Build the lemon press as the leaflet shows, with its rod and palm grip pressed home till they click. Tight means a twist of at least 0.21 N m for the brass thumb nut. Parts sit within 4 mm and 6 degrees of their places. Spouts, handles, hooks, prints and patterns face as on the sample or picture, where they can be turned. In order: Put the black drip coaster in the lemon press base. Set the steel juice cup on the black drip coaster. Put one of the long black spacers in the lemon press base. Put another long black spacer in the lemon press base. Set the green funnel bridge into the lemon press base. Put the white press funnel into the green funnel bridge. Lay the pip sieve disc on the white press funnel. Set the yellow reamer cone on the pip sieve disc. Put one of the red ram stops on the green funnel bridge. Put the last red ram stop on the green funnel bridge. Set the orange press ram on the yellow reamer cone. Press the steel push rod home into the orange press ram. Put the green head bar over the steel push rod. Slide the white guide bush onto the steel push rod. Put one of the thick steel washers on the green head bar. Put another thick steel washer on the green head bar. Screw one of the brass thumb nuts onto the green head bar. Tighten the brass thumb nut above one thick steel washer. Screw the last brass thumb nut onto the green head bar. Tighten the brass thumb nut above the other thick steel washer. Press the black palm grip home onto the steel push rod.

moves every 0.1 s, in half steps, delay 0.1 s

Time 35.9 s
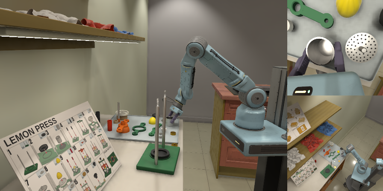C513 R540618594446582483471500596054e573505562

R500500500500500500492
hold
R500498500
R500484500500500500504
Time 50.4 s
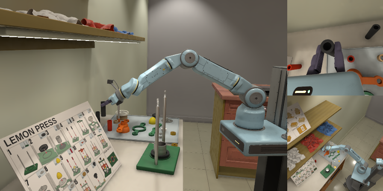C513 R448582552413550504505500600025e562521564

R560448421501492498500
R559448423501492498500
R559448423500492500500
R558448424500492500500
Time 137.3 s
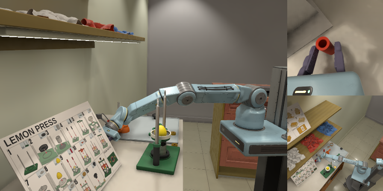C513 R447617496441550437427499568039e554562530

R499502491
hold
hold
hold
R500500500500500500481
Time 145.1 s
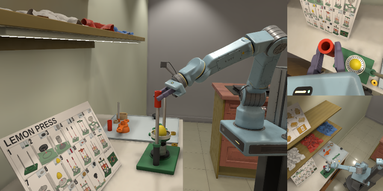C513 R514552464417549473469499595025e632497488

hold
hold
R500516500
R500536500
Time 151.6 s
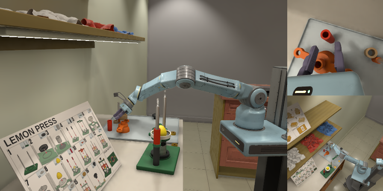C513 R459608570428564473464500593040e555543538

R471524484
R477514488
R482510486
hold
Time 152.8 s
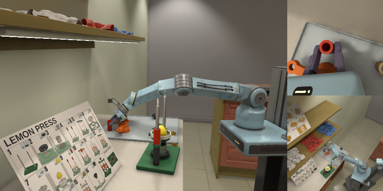C513 R452615565428564473464500593025e553552539

hold
R500500500500500500493
R500500500500500500504
hold
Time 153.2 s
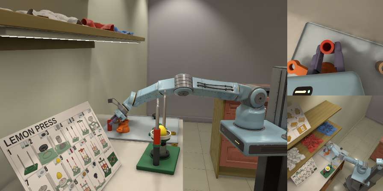C513 R452615565428564473464500593025e553552539

R500496500
R500484500
R500466500
R506448494
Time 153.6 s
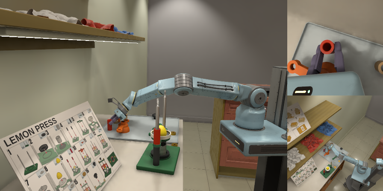C513 R452613565428564473464500593025e553551539

R516434484501498498500
R532426466501494498500
R548428450500494500500e536428447
R555430440500494500500e545426441
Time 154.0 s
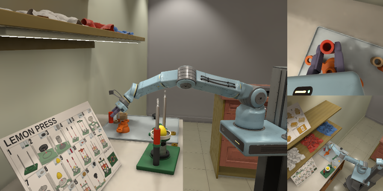C513 R455600561429565471462500593025e557540535

R556432438500492500500e548426449
R555430440500492500500e553426454
R557430441501492498500e555430459
R555432440501492498500e559434462
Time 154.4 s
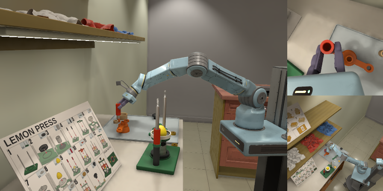C513 R468584548430564468457500590025e568523523

R555432440500492500500e561434467
R556430438500492500500e566436471
R558430439500492500500e569440474
R557432441500492500500e570444479
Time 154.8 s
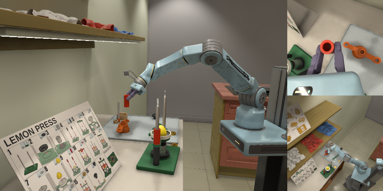C513 R480569535433564463452499588025e582508515

R555432442501492498500e571446483
R555430440501492498500e572448486
R557432441498492499500
R560434440498492499500
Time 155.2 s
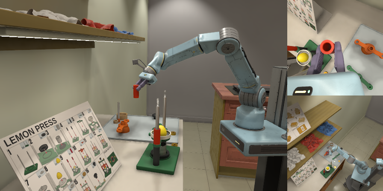C513 R493553522435565460447499585025e598496511

R564436441500494500500
R570444441500494500500
R578454443500494500500e586464501
R586470448500494500500
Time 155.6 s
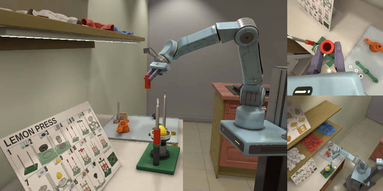C513 R507539509437564456442500582025e615486511

R591486452
R584498462501498498500
R569506470501498498500
R530514485500498500500
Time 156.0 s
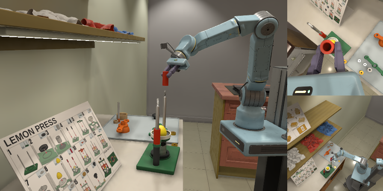C513 R526535498439564454440500580025e635478514

R497518495
R487514500
hold
hold
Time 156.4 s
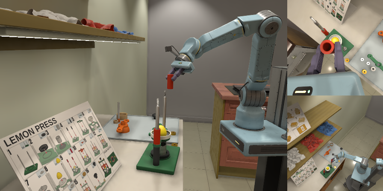C513 R529538496439564454439500579025e637478514

hold
R497500501
R496500505
R496502507
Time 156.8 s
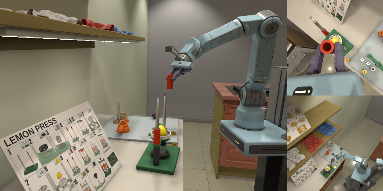C513 R529538497439564454439500579025e637478514

R493502508
R493502508
R495502509
R494500511
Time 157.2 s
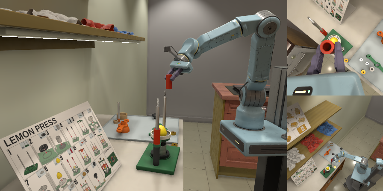C513 R527539498439564454439500579025e635478514

R492500510
R493502508
R493502508
R495502509
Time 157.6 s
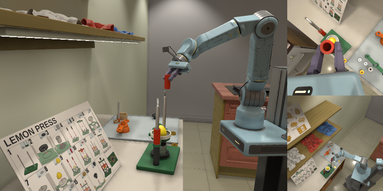C513 R526539500439564454439500579025e634478515

R495502509
R493504508
R493504508
R496506507
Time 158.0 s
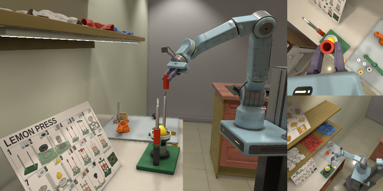C513 R525540502439564454439500579025e632478515

R499508504
R500510500
R500512500
R500512500
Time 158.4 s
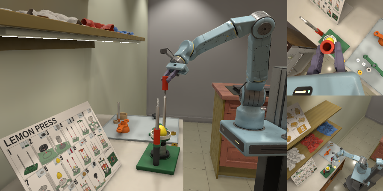C513 R524541503439564454439500579025e631479515

R500512500
R500512500
R500510500
R500510500
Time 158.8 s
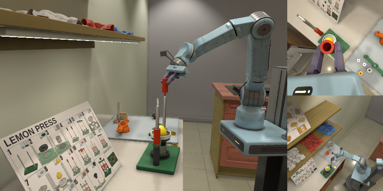C513 R524544503439564454439500579025e630479514

R500510500
R500510500
R500512500
R500512500
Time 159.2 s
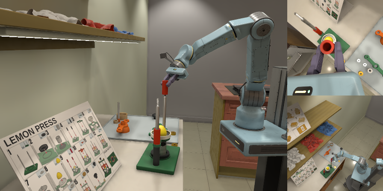C513 R524546503439564454439500579025e629480513

R500510500
R500510500
R500512500
R500512500
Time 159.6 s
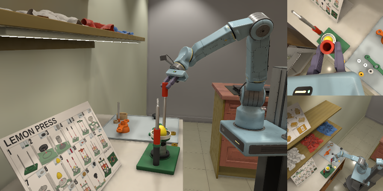C513 R524549503439564454439500579025e628481513

R500510500
hold
hold
hold
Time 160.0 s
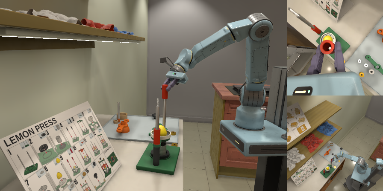C513 R524551503439565453439500579025e627481512

R500516500e494508487
R500534500e486516479
R500554500
R499566502
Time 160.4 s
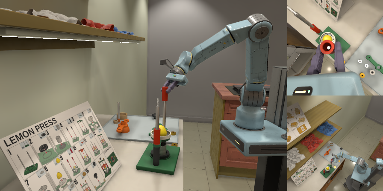C513 R524554503439564453439500579025e625483510

R499574502
R499576502
R499576502
R499574502
